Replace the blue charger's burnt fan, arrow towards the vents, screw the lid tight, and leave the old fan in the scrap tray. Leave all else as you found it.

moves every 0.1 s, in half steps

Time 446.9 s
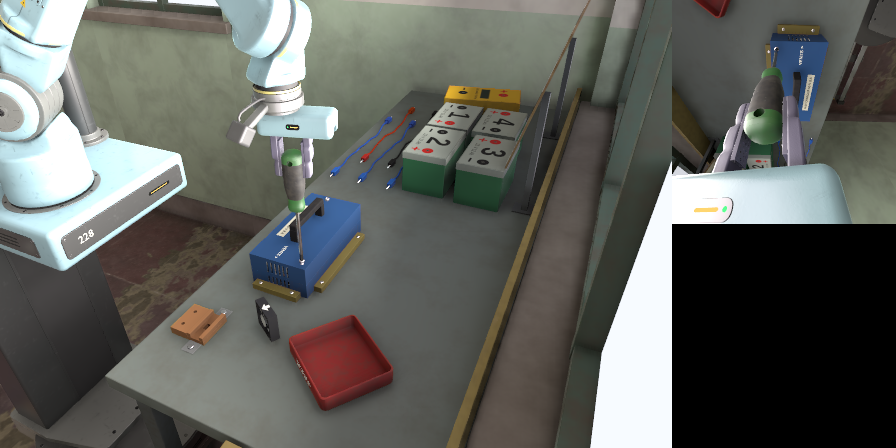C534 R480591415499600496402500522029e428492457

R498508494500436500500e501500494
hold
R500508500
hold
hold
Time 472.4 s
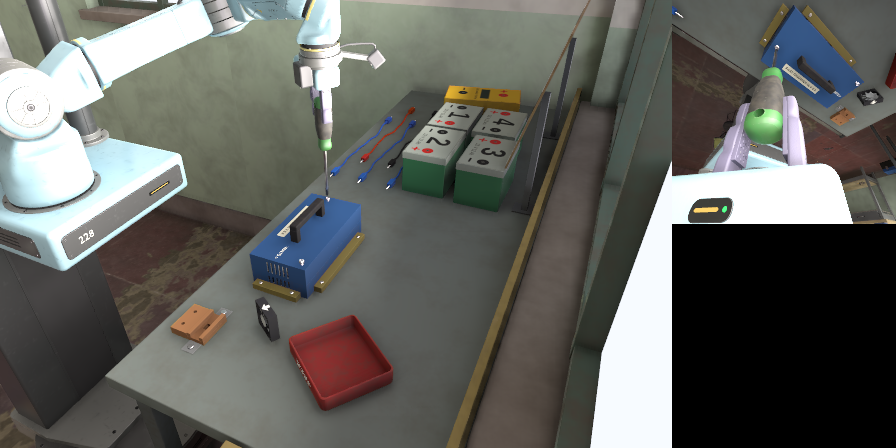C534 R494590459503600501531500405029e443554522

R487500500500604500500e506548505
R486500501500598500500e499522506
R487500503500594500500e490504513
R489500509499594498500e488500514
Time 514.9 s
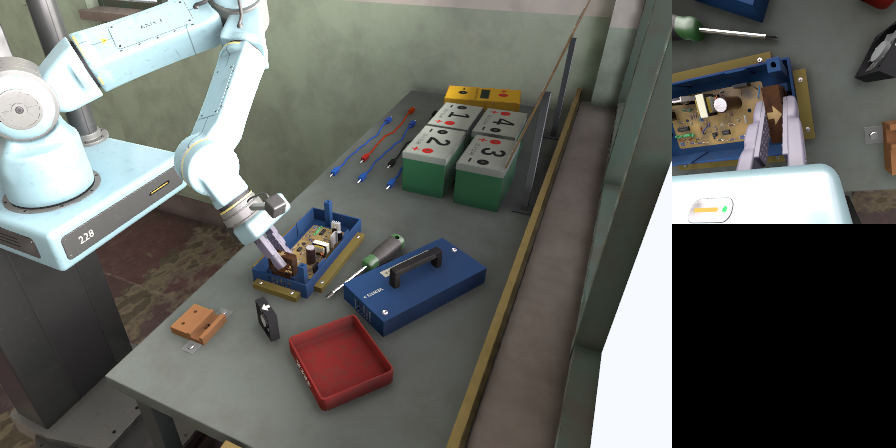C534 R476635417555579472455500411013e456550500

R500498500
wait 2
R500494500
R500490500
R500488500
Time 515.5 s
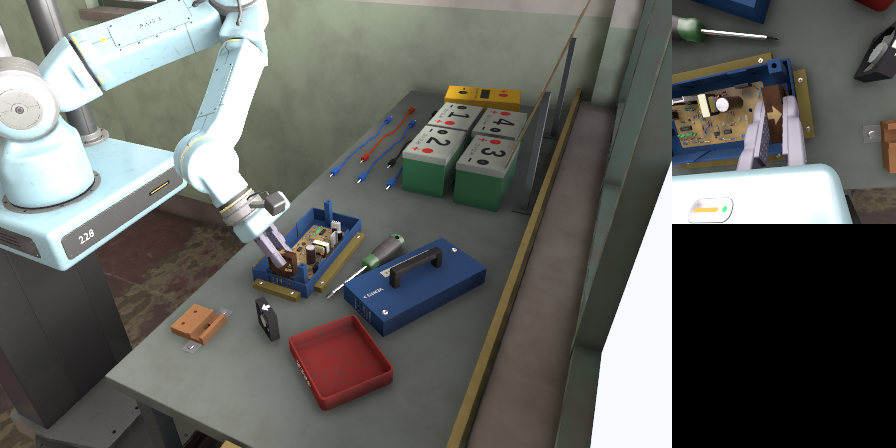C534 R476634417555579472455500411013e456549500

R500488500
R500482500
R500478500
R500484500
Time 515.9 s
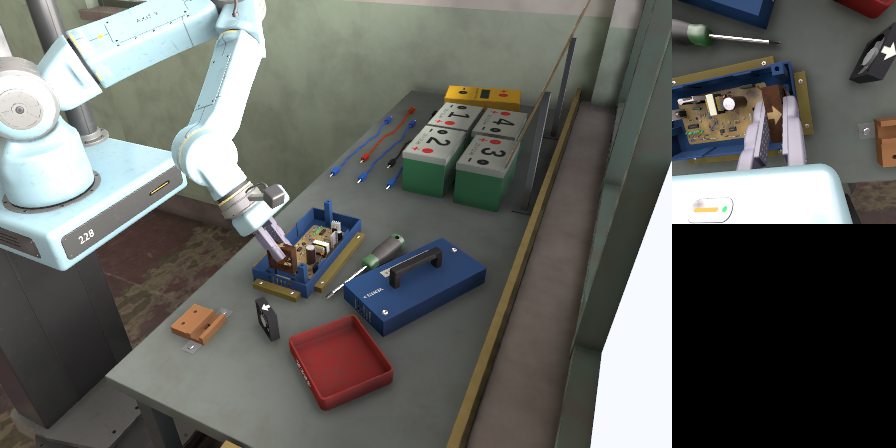C534 R476630417555579472455500411013e455545500

hold
hold
hold
R500480500
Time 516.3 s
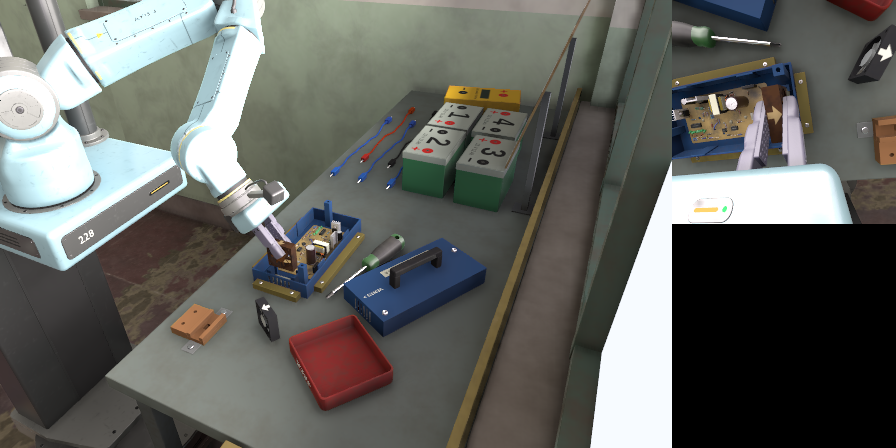C534 R476629417555579472455500411013e455544500

R502458496500502500500
R514452472500510500500
R527460444500518500500e499458463
R537476423500526500500e512478450
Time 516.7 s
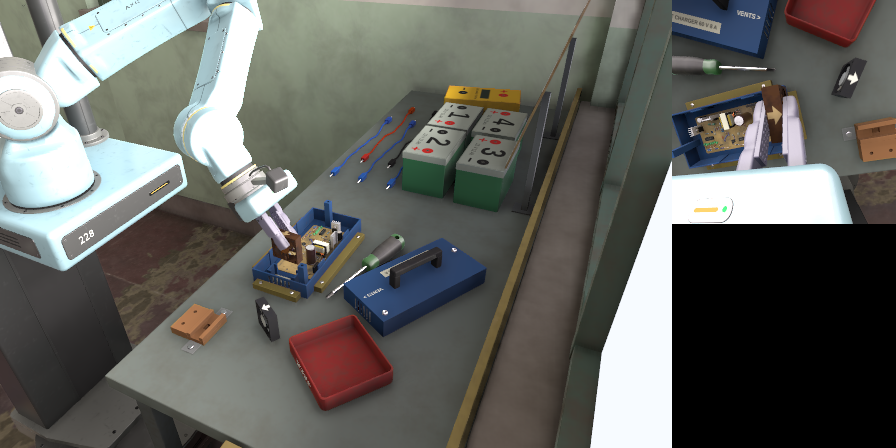C534 R479620411552579468449500414013e453535496

R541490415500530500500e521498446
R542500411500530500500e524508443
R542502411500530500500e523510439
R541500410500532500500e520506434
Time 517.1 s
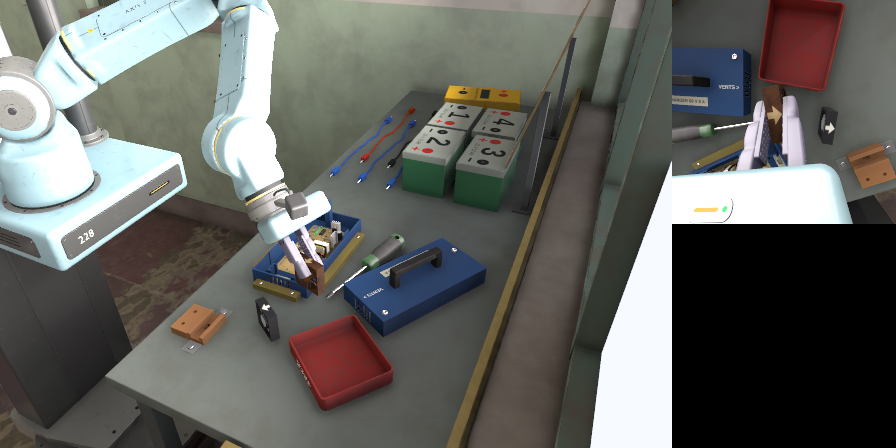C534 R489619389542579456428500430013e458536483

R541502412500530500500e517504431
R538514422499528498500e517512434
R531528438499522498500
R519538465500512500500
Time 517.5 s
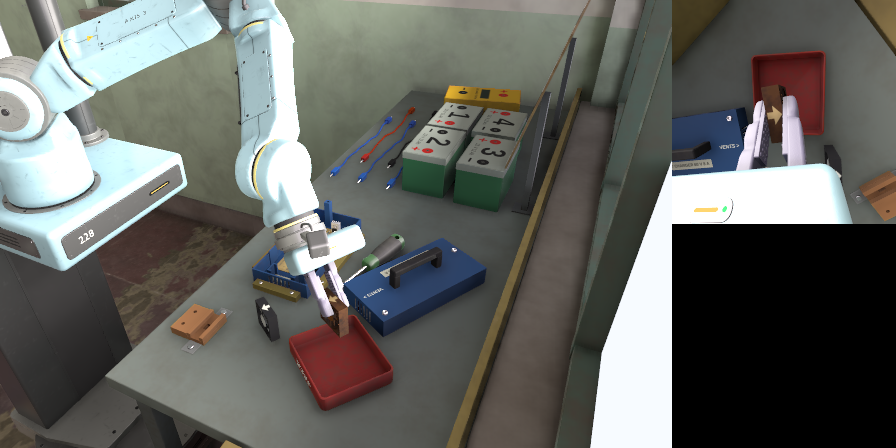C534 R496622375534579449417500444013e462538468

R504540489
R501526502
R501510502500500500500
hold
hold
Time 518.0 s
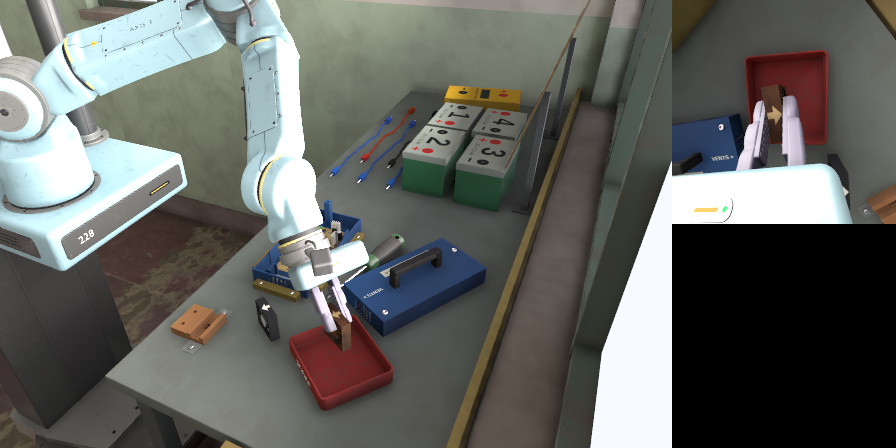C534 R497628373533579448416500445013e464544467

R498518501
R498534501
R501538502
R500532500
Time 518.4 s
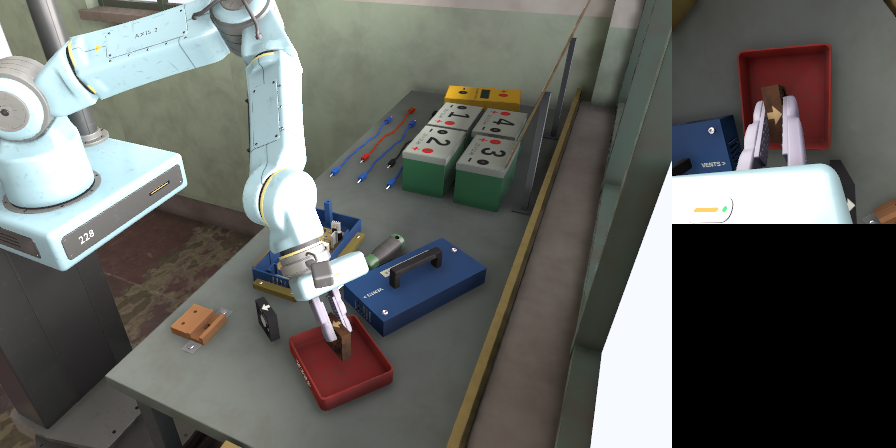C534 R497632373533579448416500445013e465549468

R500526500
R500518500
hold
R500502500500500500515
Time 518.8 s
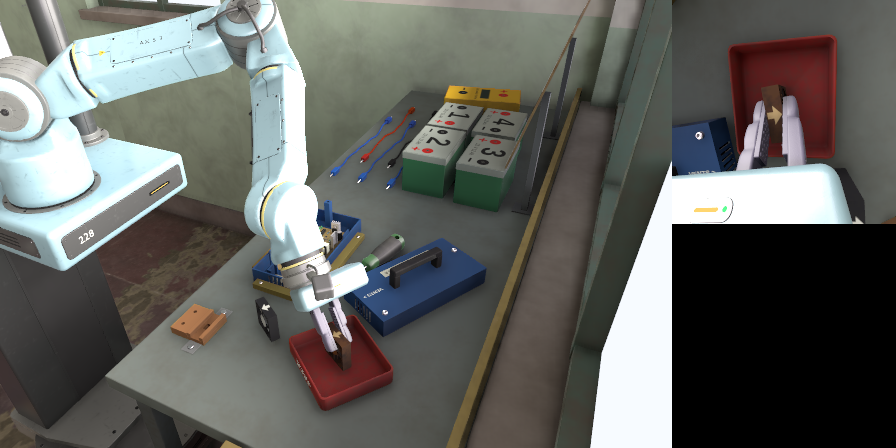C534 R497637373533579449416500445013e466554468

hold
hold
hold
hold
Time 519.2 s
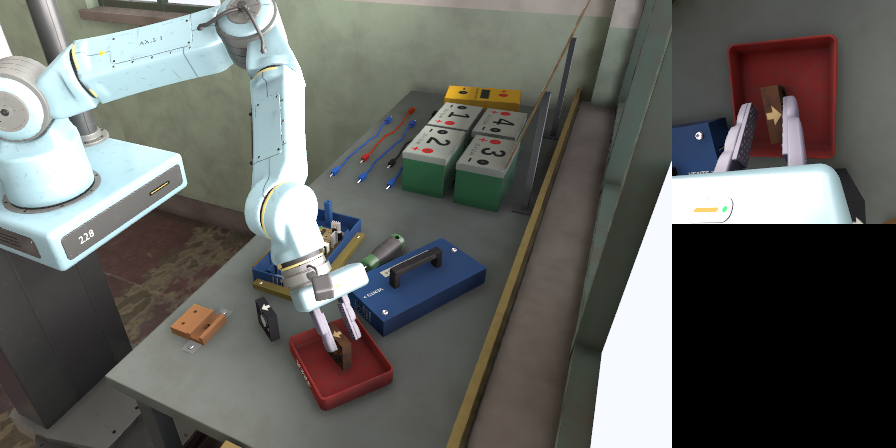C534 R497637373533579449416500445028e466554468

hold
R499480498499500498500
R496456498496500498508e491462505
R490436503495500496500e485448514
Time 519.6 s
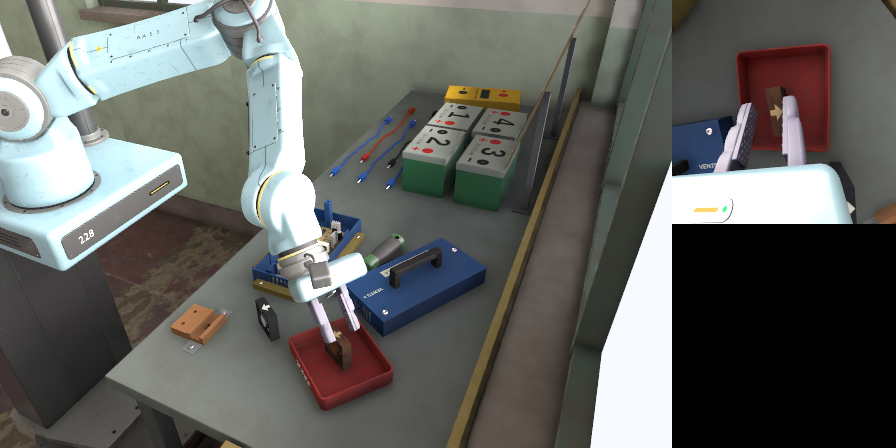C534 R496631373534578447416500445028e465550469

R479432509495502496500e484452528
R451458525492504496500e489492557
R425492543492504496500e493530579
R409512553491504495500e493540579
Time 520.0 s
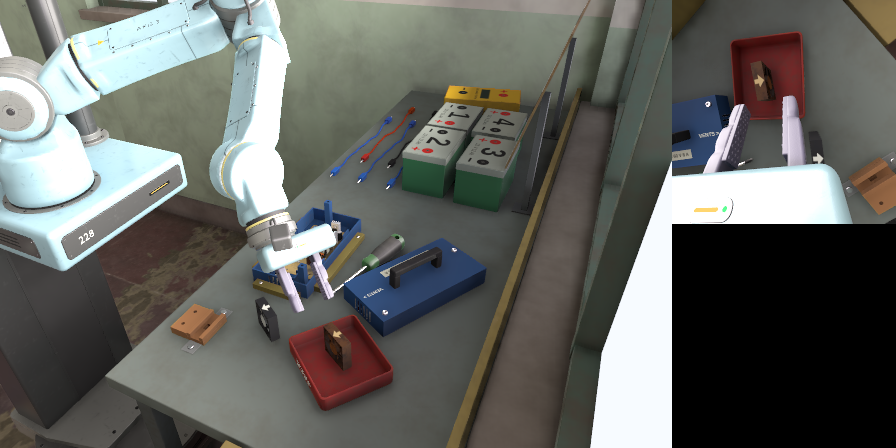C534 R484624380536573442415500447036e463547480

R410514547491504495500e492536567
R425512538493504498500e492534555
R446510529496504498500e493532541
R471506515e496518518
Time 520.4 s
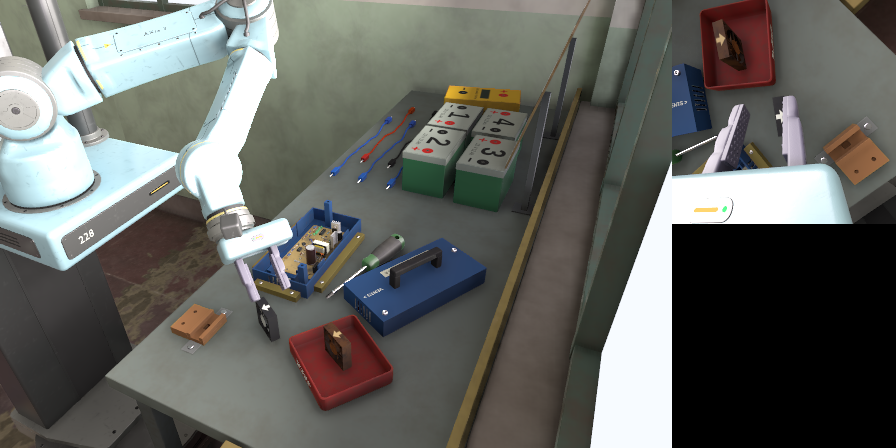C534 R469626388536570438414500450036e461554492

Re499506508
hold
hold
R503520500500500500490e504504495
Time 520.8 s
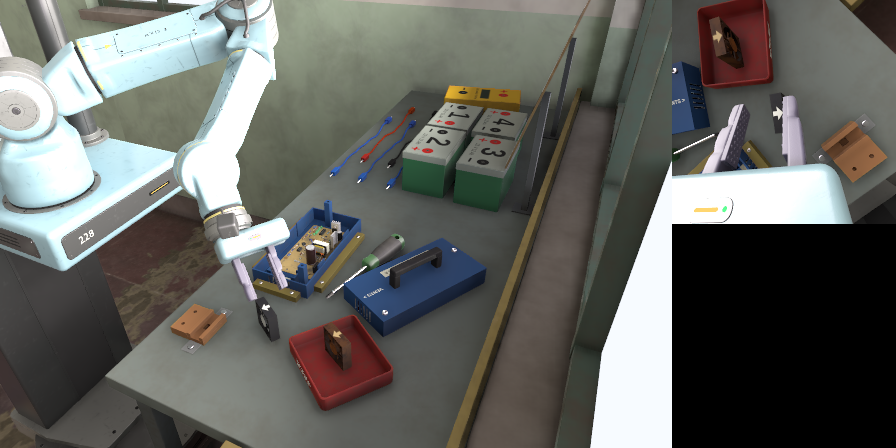C534 R469627388536570438414500450036e460555493

R504538502e507516492
R504538502e506524495
R502534503e505528496
R502532503e504530502
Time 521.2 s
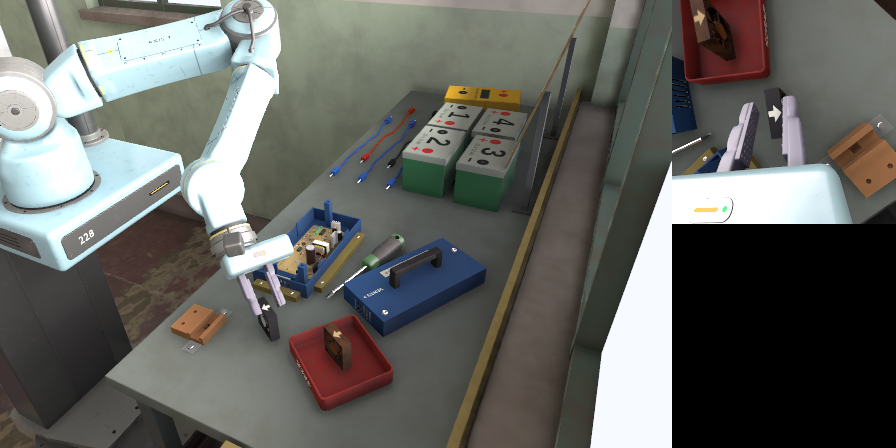C534 R470635388536570438413500450026e462560492

R503528500e504532505
R500516500e502520499
Re501504502
R500500500
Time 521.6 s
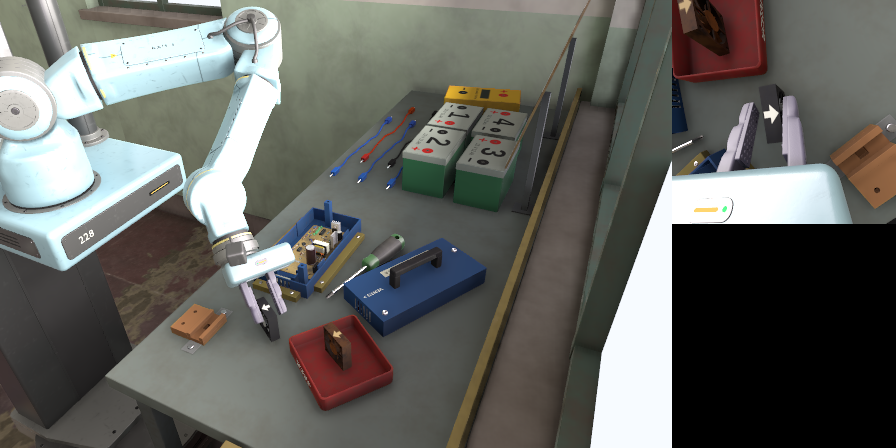C534 R470638388536570438414500450026e462564492

hold
hold
hold
R501498502500500500495
R504500502500500500474
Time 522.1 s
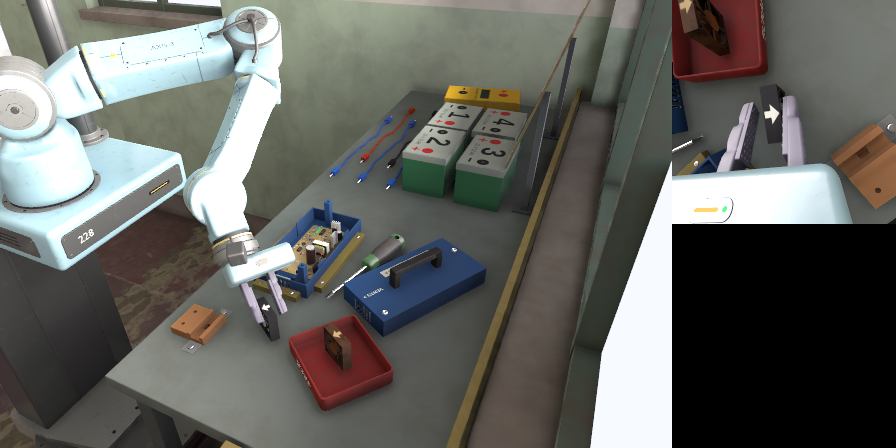C534 R470638388536570438414500450025e462564492

hold
hold
R500500500
R500496500
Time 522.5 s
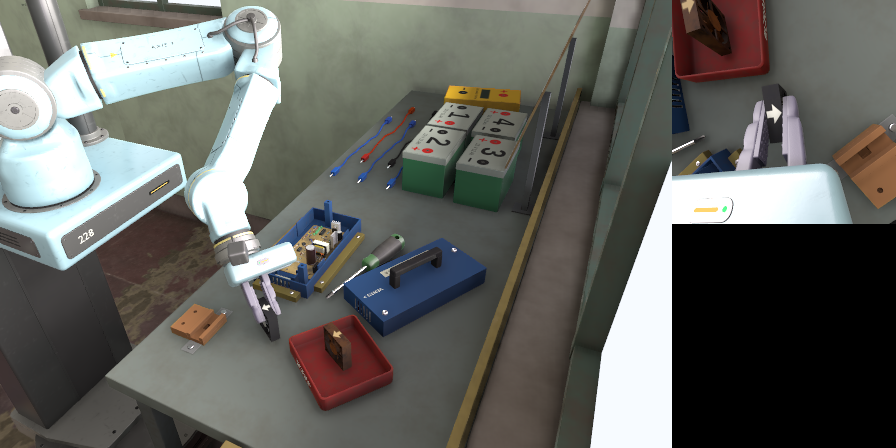C534 R471638389536570438414500450013e462564492

R500480500
R500460500
R498446501
R501438504500496500500
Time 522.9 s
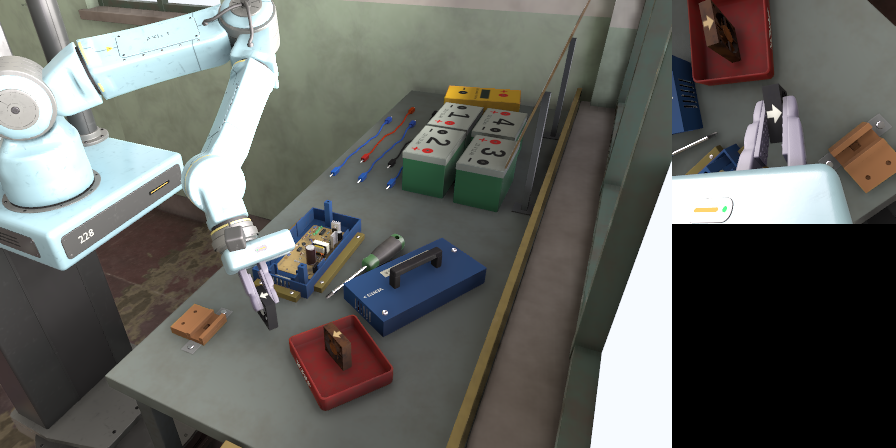C534 R470630389536570438414500450013e461556492

R505440516498482501500e483440508
R509450534498466501500e483454511
R513470563500454500500
R516490589502450499500
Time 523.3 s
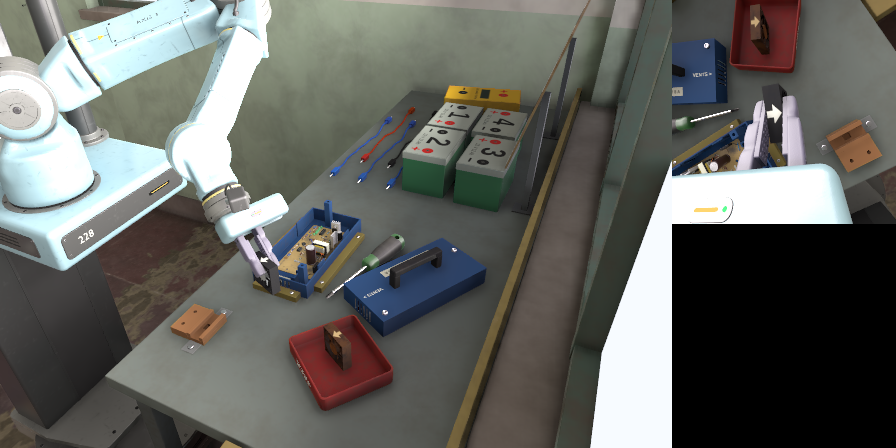C534 R472620397549570448427499431013e457546496

R518502598500452500500
R518506592500456500500e478498543
R512520564502468499500e491498515
R506536534502482499500e505506491
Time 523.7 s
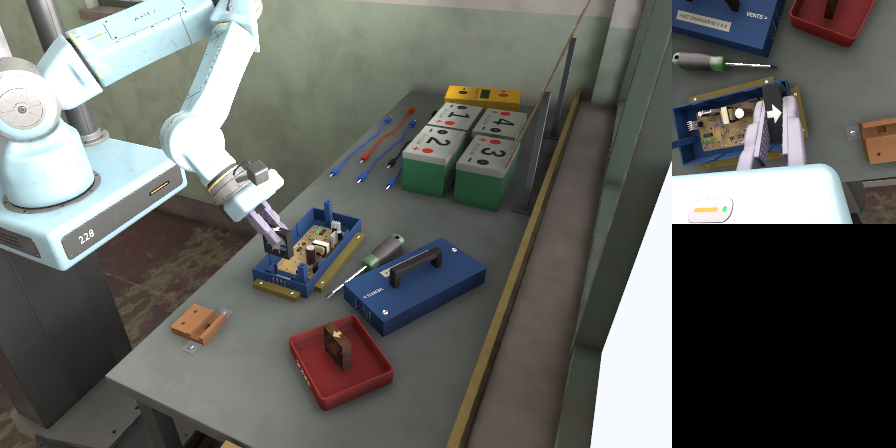C534 R475622415563570465452500412013e453546504

R504542512e513522490
R501538504
R498524501
hold
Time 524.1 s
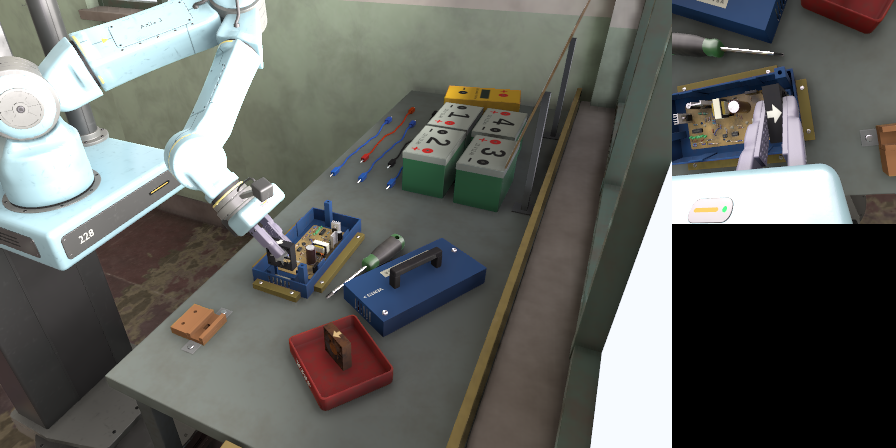C534 R476629417564569467455500411013e455551503

hold
hold
R502508499
R502516499500498500500
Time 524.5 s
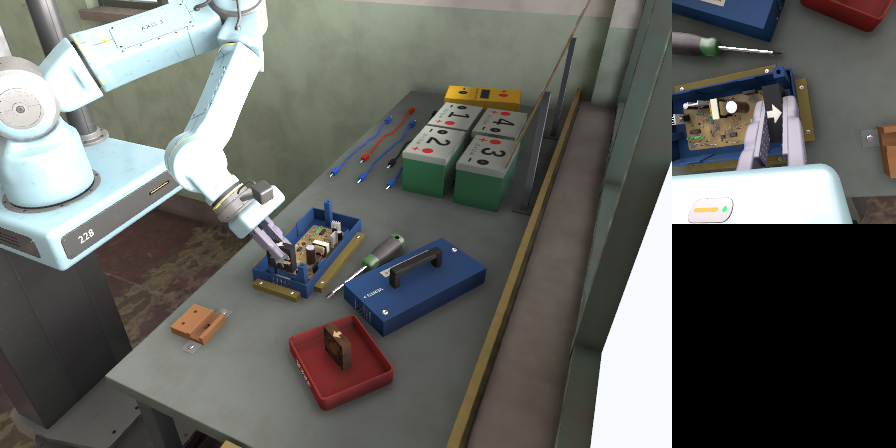C534 R476630417564569467455500411013e455552503

R502520499e507512489
R500518500e506502488
R500516500e506498488
R500522500e507502489
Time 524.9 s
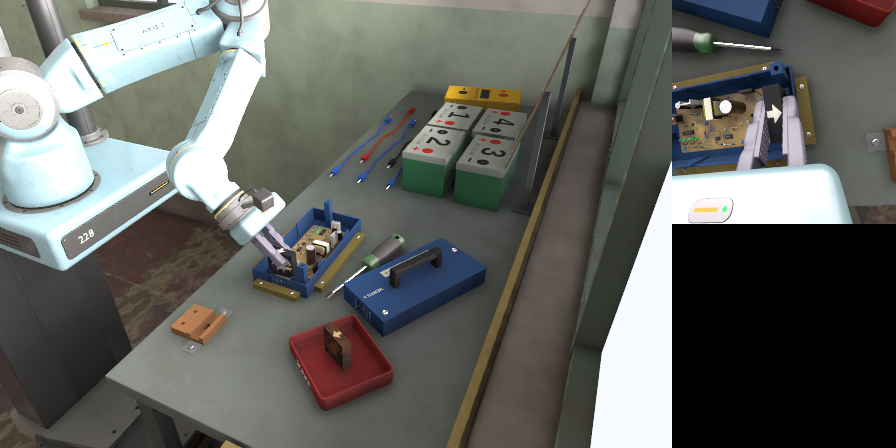C534 R476633417565569468455500411013e457553501

R500522500e505510491
R500522500
R500522500
R500520500
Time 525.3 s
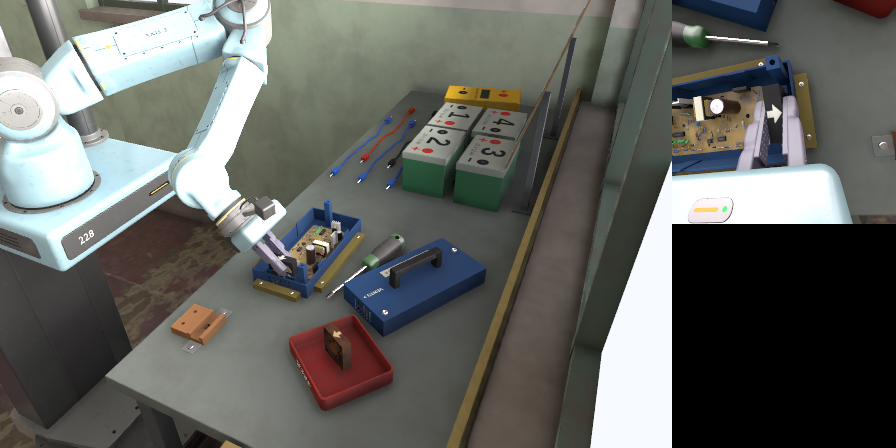C534 R476637417565569468455500411013e458556500

R500514500
R500514500
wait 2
R500506500
R500498500
hold
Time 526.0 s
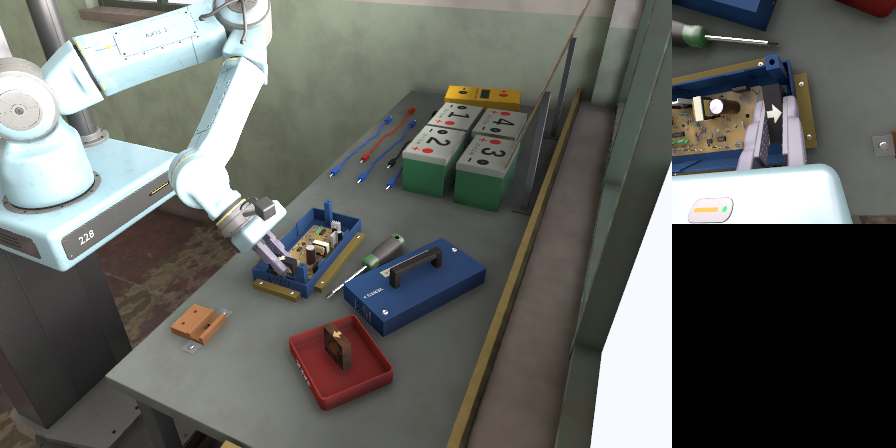C534 R476637417565569468455500411013e458556500

hold
hold
R500506500
R500514500
R500516500
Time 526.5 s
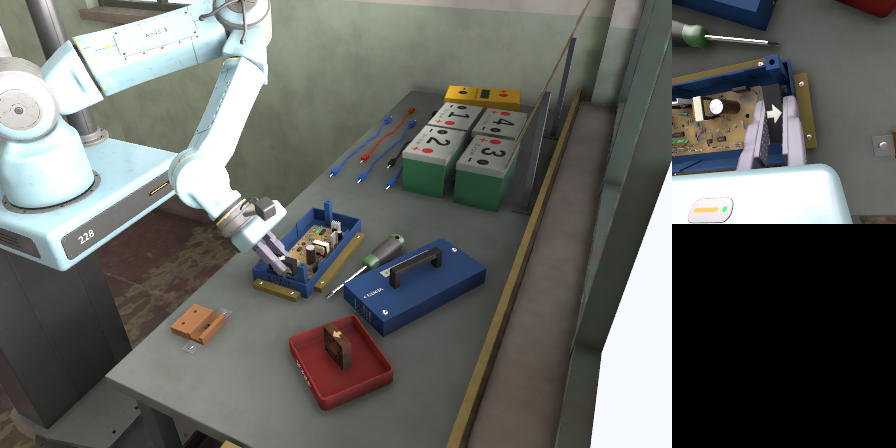C534 R476637417565569468455500411013e458556500

hold
R500510500
R500506500498500501514
R500504500
hold
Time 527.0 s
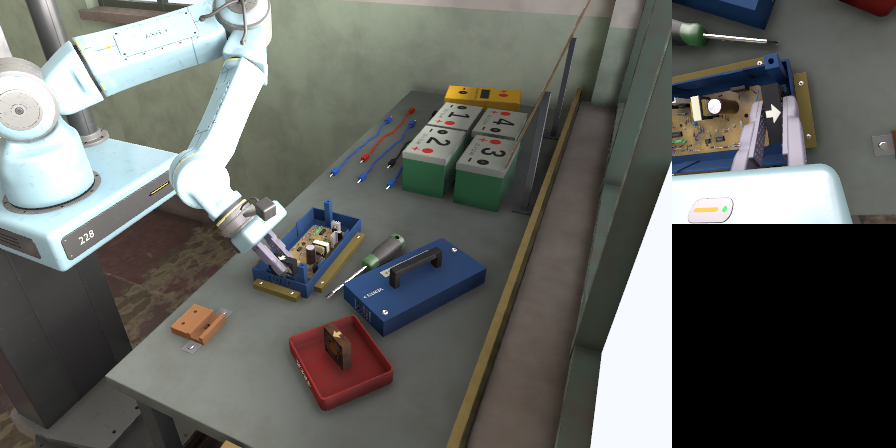C534 R476637417564570468455499411022e457556500

hold
hold
hold
R499484498
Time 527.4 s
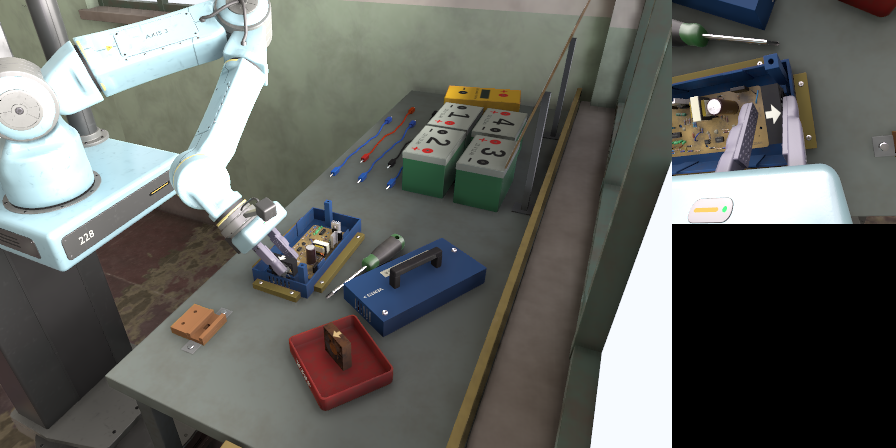C534 R476637417564569467455499411027e457557500

R498464497
R499442496
R509430498501496502507e479412483
R533436497501482502500
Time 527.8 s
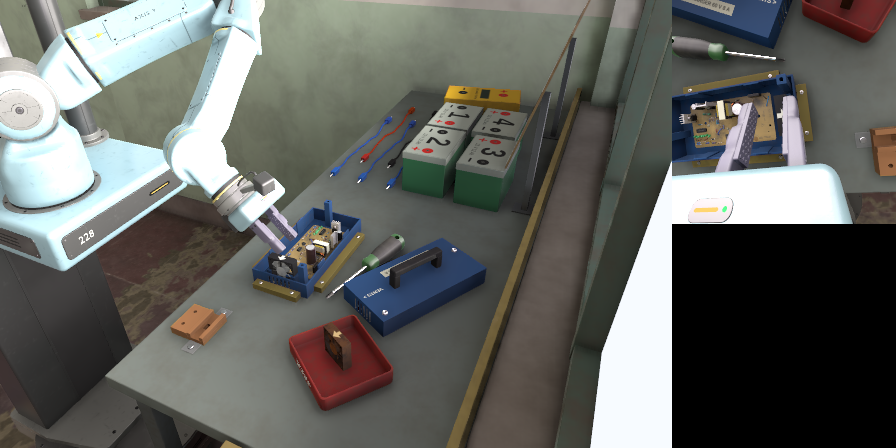C534 R477624416565570470458500409030e455543499

R562448492500468500500
R584466491500456500500
R594474490501450502500
R597478491501448502500e513474419
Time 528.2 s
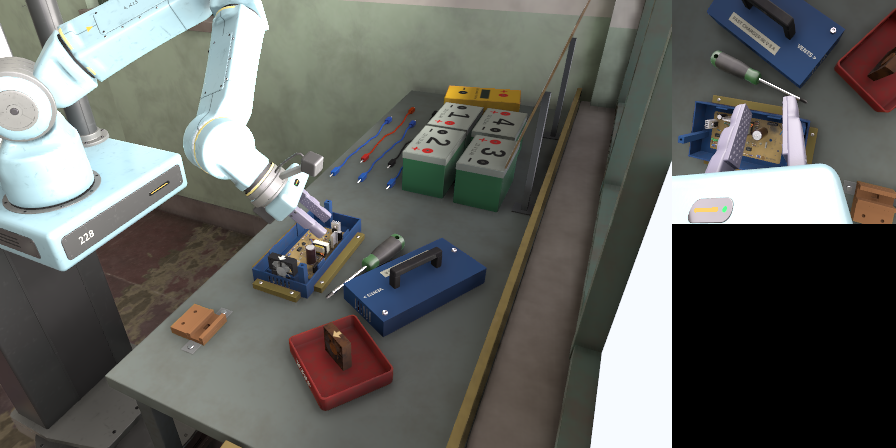C534 R496617414571571493490500400034e456533487

R599476491500446500500
R597478491500446500500
R595480492501448502500
R595478492500448500500
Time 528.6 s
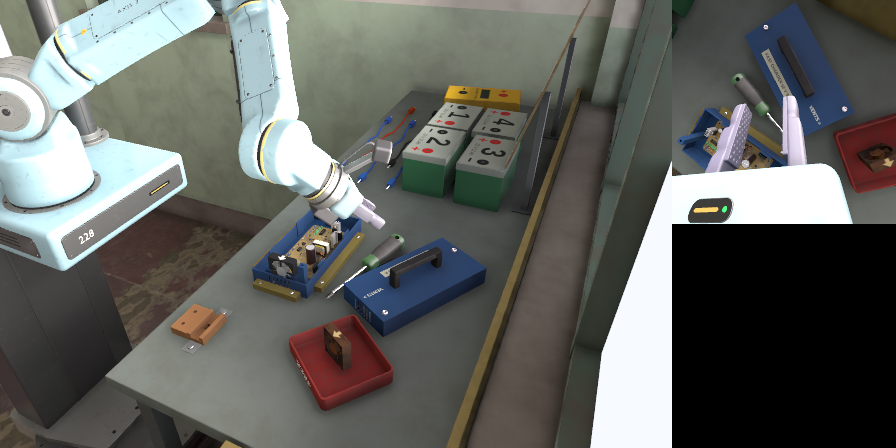C534 R517612413567571521530500405034e459532470

R588480492502452499500
R571484493502462499500e518540448
R550490496500472500500e515538468
R524496502500486500500
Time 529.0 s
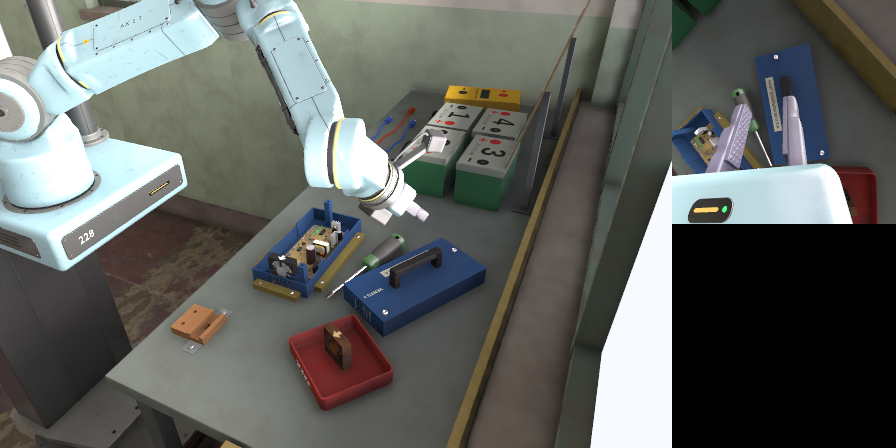C534 R530609412560571537553500415034e463539458

R507498499
hold
R500500500500500500500
hold
R501502502
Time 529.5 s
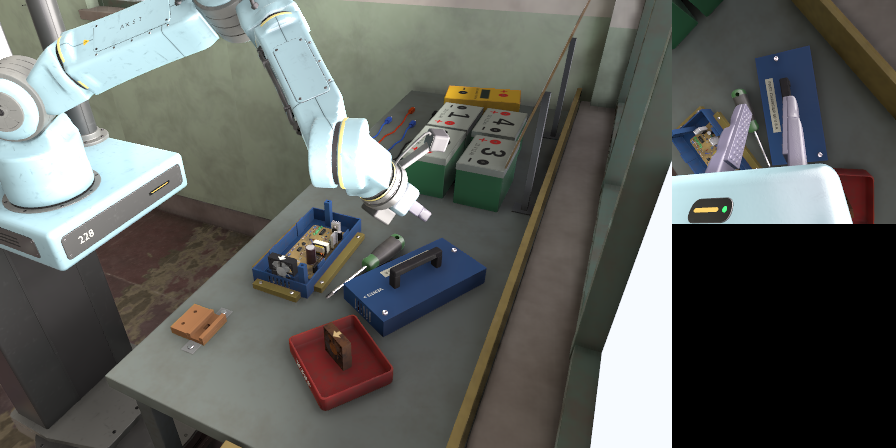C534 R531608412559571538554500416034e463539457

R509520505
R520542510
R527556515
R528562516500498500500
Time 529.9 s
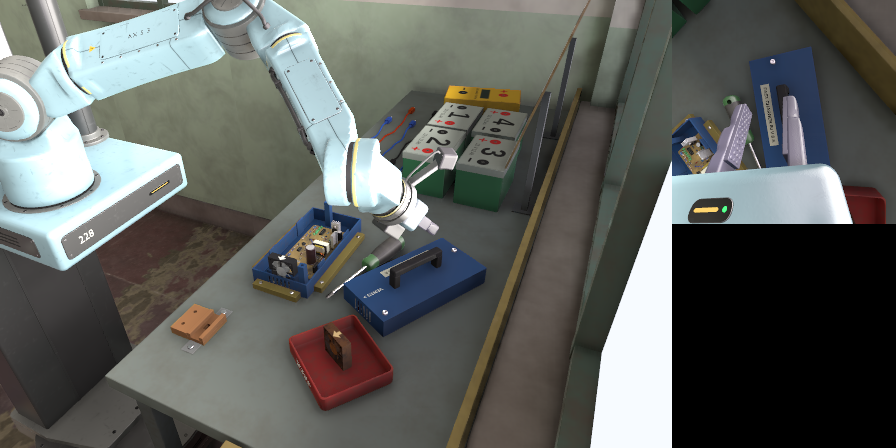C534 R535618414559571538555500416034e465546458

R527562515
R525562513
R515552509
R505540506
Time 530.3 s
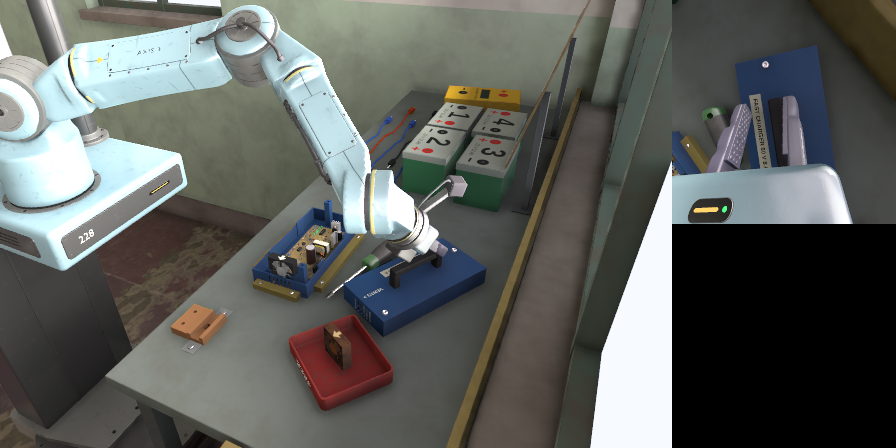C534 R540629417559571539555500417034e468557457

R500530503
R498522501
R498510501
hold
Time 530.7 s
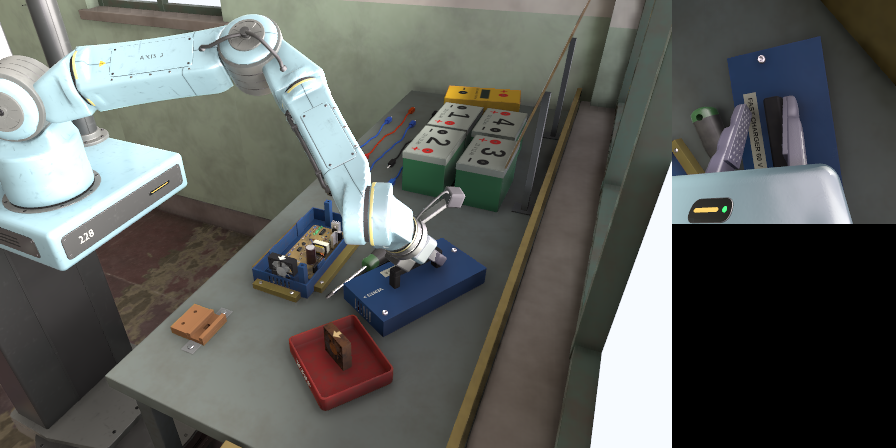C534 R540634417559571539555500417034e468560457

hold
hold
R500500500500500500466
hold
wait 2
